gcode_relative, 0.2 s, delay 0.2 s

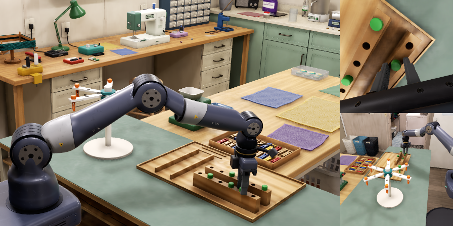R 588 -380 71, 0 1 -100, -64 -77 -1, 30. Base. Camera -689 -1161 869, 71 61 -35, 66 -75 4

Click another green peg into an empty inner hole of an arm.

G91 G1 X-0.8 Y0.1 Z-0.5 A0.2 B0.1 C0.2 S13.2
